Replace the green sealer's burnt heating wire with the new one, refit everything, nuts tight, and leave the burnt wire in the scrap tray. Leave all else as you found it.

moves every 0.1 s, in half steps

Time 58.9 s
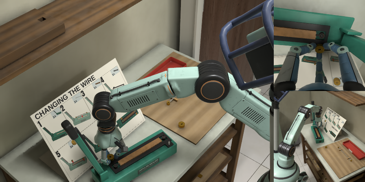C541 R464779477500600499405500469021t500482646i516511646m484509646e547691476

R500500500502388499500
R500500500501390502500
R500500500501390502500
R500500500501390502500
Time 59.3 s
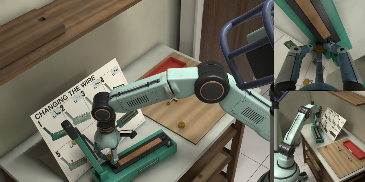C541 R464779477501600500459500409021t500482646i516511646m484509646e547691475

R502500499500390500500
R502500499500388500500
R500500500501392502500
R501500502501390502500
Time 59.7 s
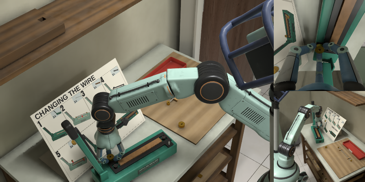C541 R464779477501600500539500408021t500482646i516511646m484509646e547691475

R501500502503388501500i486488491
R501500502503394501500
R501500502500406500500
R501500502500424500500
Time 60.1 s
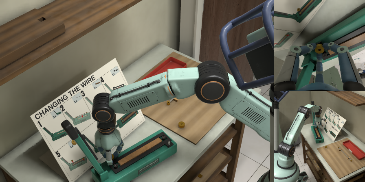C541 R464779477500600501593500462021t500482646i516510646m484509646e547691475

R501500502500456500500
hold
R501500502500498500500
hold
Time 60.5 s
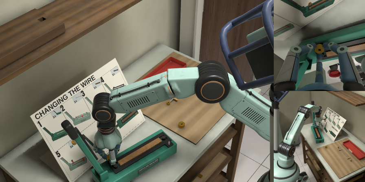C541 R464779477500600501598500482021t500482646i516509646m484509646e547690475

hold
R501498502t500510496i489492494m513493493
R501498502500506500500t500503499i496497498m505498498
R501498502500532500500t500499500i501501500m499501500
